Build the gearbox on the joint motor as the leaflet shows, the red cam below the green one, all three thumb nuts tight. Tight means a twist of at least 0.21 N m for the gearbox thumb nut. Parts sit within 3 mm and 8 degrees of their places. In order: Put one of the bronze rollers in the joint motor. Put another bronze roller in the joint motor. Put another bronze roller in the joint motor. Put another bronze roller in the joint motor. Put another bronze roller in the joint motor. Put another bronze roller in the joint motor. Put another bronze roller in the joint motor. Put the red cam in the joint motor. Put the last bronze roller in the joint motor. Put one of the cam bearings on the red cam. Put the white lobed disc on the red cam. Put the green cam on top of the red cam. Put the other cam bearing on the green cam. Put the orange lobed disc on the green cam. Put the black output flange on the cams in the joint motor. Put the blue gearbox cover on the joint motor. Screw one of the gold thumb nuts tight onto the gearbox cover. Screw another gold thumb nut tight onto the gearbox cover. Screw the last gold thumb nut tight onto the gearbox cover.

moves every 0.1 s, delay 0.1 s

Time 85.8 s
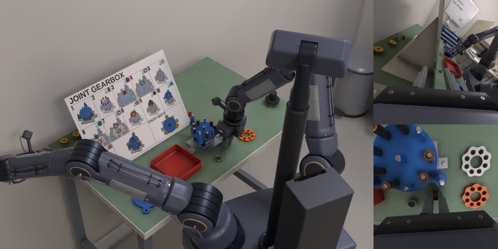C541 R534814585490599510569500572011e591700558 L410789553579522557560450437040e432744496

R497452503499490500500
R493447507500487500500
R488448510500485500500
R481462516500485500500
R474476521500487500500
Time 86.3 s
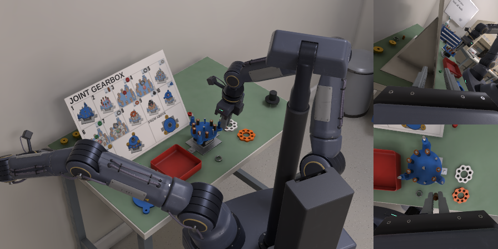C541 R531791588488599508554500584011e601697553 L410789553579522557560450437040e432744496

R470494525500488500500
R470511526500489500500
R476519522500491500500
R486519512501495501500
R495512505
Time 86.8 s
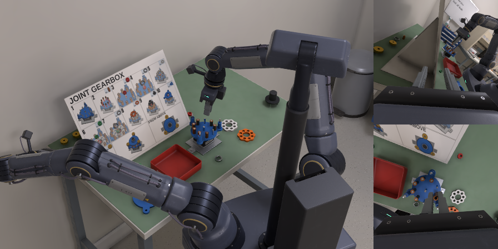C541 R516789600488599504534500594011e589704564 L410789553579522557560450437040e432744496

hold
R501500500500500500500
R501500499
hold
hold
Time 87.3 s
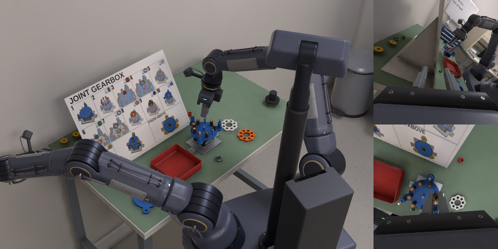C541 R514793602487599505533500594011e587705565 L410789553579522557560450437040e432744496

R502501499
R502503499
R502503500
R501504500
R501505500
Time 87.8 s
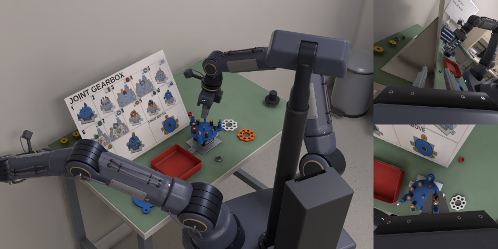C541 R514794601487599505533500594011e587705565 L410789553579522557560450437040e432744496

R501507499
R502507499
R502508499
R501508499
R501507499
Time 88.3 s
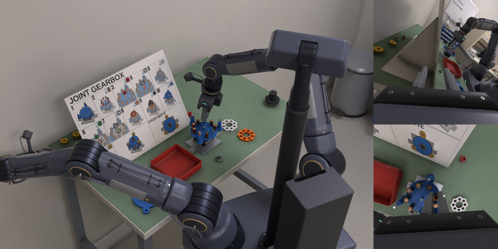C541 R514798601487599505533500594011e586706566 L410789553579522557560450437040e432744496

R501505499
R501503499
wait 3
R501500500500500500510
R501500500500500500505
hold
hold
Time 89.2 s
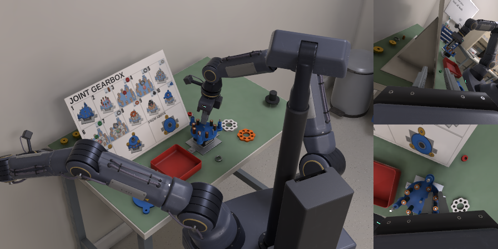C541 R514800601487599505533500594011e585707567 L410789553579522557560450437040e432744496

hold
hold
R502495499
R502487499
R503480505499506500500
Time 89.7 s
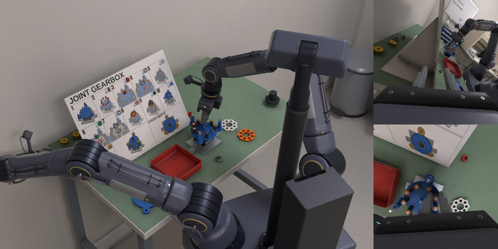C541 R514800601487599505533500594016e585707567 L410789553579522557560450437040e432744496

R506478515499518498500
R508483526498529496517
R506491532496537495500
R502499533495541495500
R496503531495542496500
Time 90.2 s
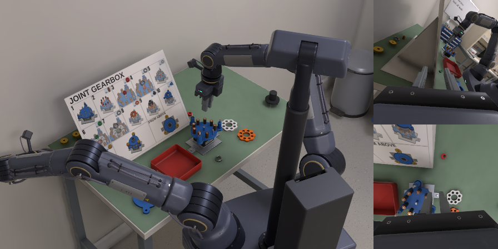C541 R517791611494600505565500576016e582707567 L410789553579522557560450437040e432744496

R492507527494541497500
R488510524494542498500
R485514521493543498500
R482516517493541500500
R480521514494541501500
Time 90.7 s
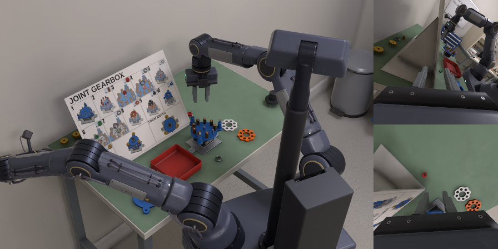C541 R511796625501600494600500507033e566721575 L410789553579522557560450437040e432744496

R479526512494542502500
R483528508495536503500
R490527504496527503500
R496519501498517502500
hold
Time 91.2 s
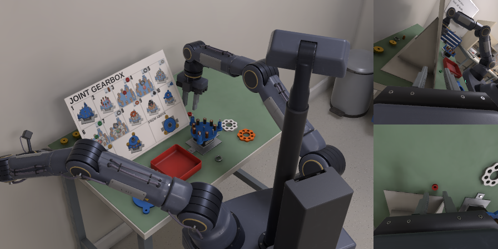C541 R501809631491599486583500444033e558736581 L410789553579522557560450437040e432743496

hold
hold
hold
R501503499
R502506499
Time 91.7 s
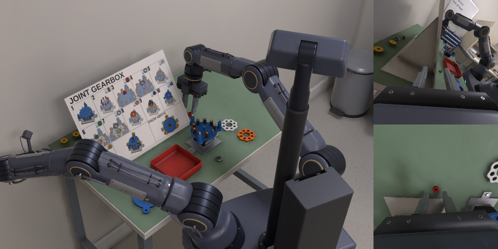C541 R501811631490598486579500439033e558736582 L410789553579522557560450437040e432744496

R502509499
R502509500
R502508500
R502506499
R501504499
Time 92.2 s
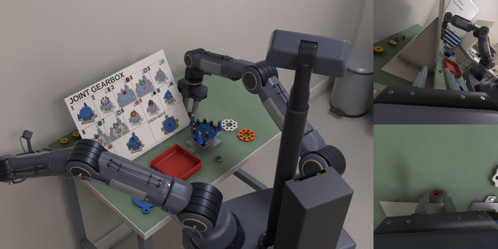C541 R501816631490598486579500439033e558737582 L410789553579522557560450437040e432744496

R501502499500500500467
hold
hold
hold
hold
